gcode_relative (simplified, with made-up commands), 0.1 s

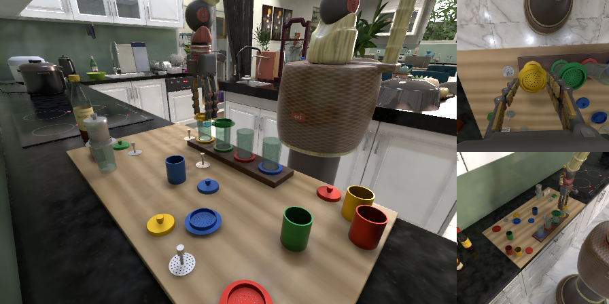R 515 -180 142, 0 1 -100, -3 100 1, 65. Camera 952 423 341, -61 -66 -43, -74 67 1

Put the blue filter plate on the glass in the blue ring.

G91 G1 X1.7 Y1.8 Z6.5 A0.0 B0.0 C0.0 S70.1
